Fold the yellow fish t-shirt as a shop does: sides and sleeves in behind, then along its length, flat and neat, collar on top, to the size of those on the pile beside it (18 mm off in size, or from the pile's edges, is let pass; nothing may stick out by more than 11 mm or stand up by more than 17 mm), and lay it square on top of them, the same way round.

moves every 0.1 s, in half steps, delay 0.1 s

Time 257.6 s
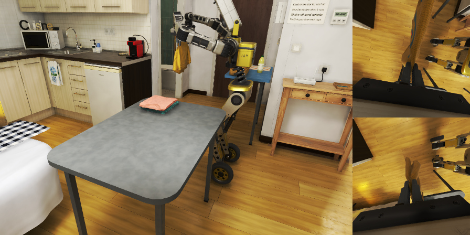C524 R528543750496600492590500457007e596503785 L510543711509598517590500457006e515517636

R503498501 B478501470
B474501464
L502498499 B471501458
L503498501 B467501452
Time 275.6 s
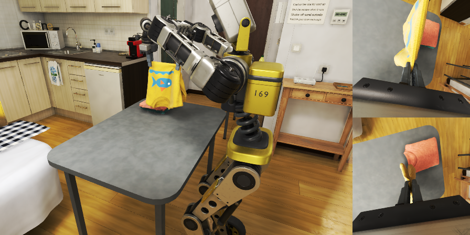C524 R466559560505598521543479588007e533513564 L505559541480593532546480587006e488506456

R485548467496498502500 L486546469496496502500
R479548455493498504500e481514489 L480546456493498504500e480498479
R477548447491500505500 L477548447491498505500
R476548445491500505500 L475550443491498505500
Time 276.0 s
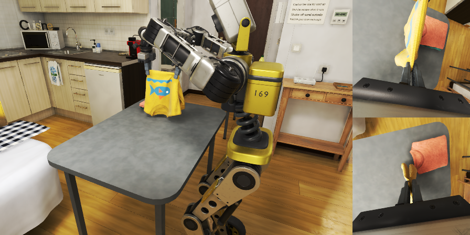C524 R462570552502598517542483589007e530517562 L501569533478593529545484588006e483507452

R475554443490498503500 L476554445492498502500
R475556443493498504500 L476558445492498502500
R475558443493498504500 L475560443493496504500
R474560441493498504500 L475560443493496504500
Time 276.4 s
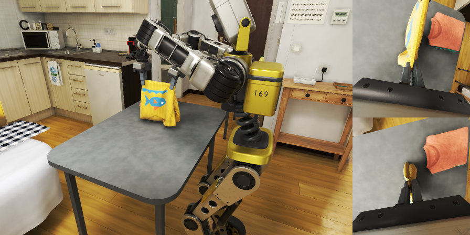C524 R457581539500599512542489590007e524523558 L496582521475594523544490589006e478509446

R475560443493498504500 L476558445493498504500
R476560445495498503500 L477558447495498503500
R476556445495498503500 L477556447495498503500
R477552447 L477552447496498500500
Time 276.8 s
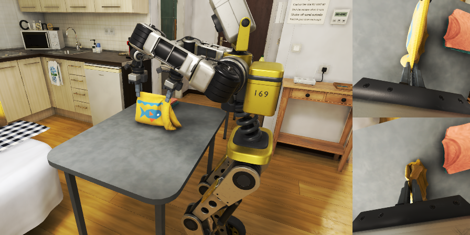C524 R452595527498600507541494591007e517531552 L490595509472594519542494591006e473513441

R479548450496500502500 L479548450496498500500
R480546452496500502500 L480546452
R479542455 L482542455496500502500
R480540456498498501500 L482540455e491508482
